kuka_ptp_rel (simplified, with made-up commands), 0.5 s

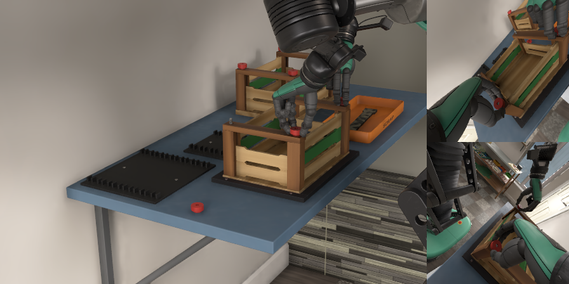R joints 88 59 -111 111 116 -49 -68, 351 -129 155, -1 -1 -100, -22 98 0, 18, tips 15 30 124, 24 63 125, 6 64 125, -10 41 59, -21 41 53. L joints 87 61 -118 137 25 -59 80, 352 121 153, 1 1 -100, -95 32 0, 18, tips 15 -31 123, 24 -64 124, 6 -65 124, -10 -40 59, -21 -40 53. Torso joints 353. Base. Camera -284 1435 667, 51 -79 -35, -84 -54 -3

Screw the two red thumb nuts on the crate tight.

R: PTP_REL {A1 1.88, A2 7.61, A3 -4.68, A4 13.67, A5 -39.89, A6 14.13, A7 61.29}
R: GRIP(3.7)
R: SET_ring({ring_x -0.5, ring_y 0.9, ring_z -1.5})
R: SET_little({little_x -0.6, little_y 1.4, little_z -3.0})
L: PTP_REL {A1 17.91, A2 -0.71, A3 -15.78, A4 -7.97, A5 34.73, A6 28.51, A7 -55.33}
L: GRIP(4.0)
L: SET_ring({ring_x -0.9, ring_y -1.6, ring_z -1.9})
L: SET_little({little_x -0.3, little_y -0.8, little_z -1.3})
